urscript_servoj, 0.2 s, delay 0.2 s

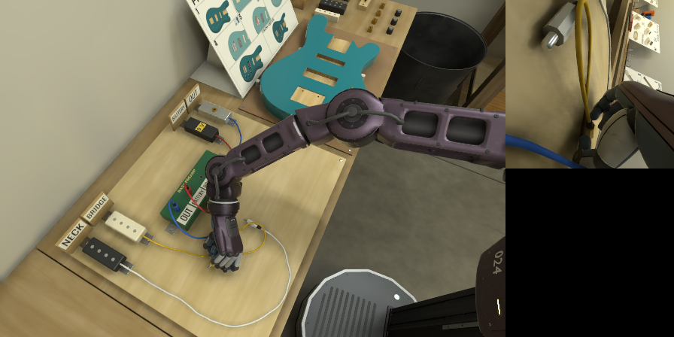R joints 80 8 -122 46 -8 60 13, 542 81 3, 33 63 -71, -89 46 0, 12, tips 14 22 90, 15 57 92, 6 36 62, -9 33 56, -18 32 50. Torso joints 712. Base. Camera 414 196 656, 18 -48 -86, -93 -38 1
servoj([1.4011, 0.1350, -2.1277, 0.8043, -0.1340, 1.0519, 0.2195])
rq_move(216)
set_thumb([0.014, 0.022, 0.090])
set_index([0.015, 0.057, 0.092])
set_middle([0.006, 0.036, 0.062])
set_ring([-0.009, 0.033, 0.056])
set_little([-0.018, 0.032, 0.050])
set_torso([0.712])
set_base([0.000, 0.000, 0.0000])

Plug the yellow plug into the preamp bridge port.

servoj([1.4003, 0.1439, -2.1237, 0.8130, -0.1400, 1.0484, 0.2177])
rq_move(219)
set_thumb([0.014, 0.024, 0.090])
set_index([0.015, 0.055, 0.092])
set_middle([0.005, 0.036, 0.062])
